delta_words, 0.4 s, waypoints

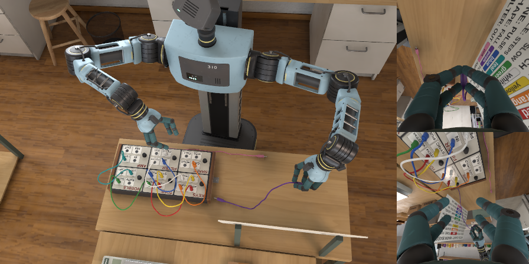R -196 1132 601, 52 79 -31, 52 -2 85, 46, tips 19 -31 131, 19 31 131, -19 31 131, -19 -31 131. L 249 1159 437, -37 92 -9, 13 -4 -99, 0, tips 19 4 131, 19 -7 131, -19 -8 130, -19 11 131. Base. Camera 1383, -7 87 48, 100 8 0

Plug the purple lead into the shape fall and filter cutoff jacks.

R right 94 down 2 near 79 tipnear 2 ccw 2 tipright 2 open 1t500499500i500500500m500499500r500501500 L left 82 up 85 away 18 tipnear 1 ccw 6 tipleft 9t500492496i500513494m500511494r500488495 B500500500
